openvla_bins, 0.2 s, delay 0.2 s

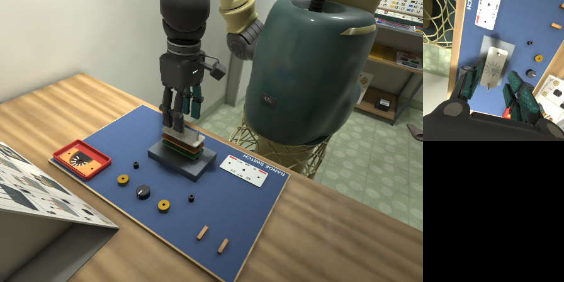R -67 -58 580, -10 75 65, -52 52 -68, 54. Camera 1291, 10 -75 -65

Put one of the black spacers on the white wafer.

92 136 123 127 128 128 87
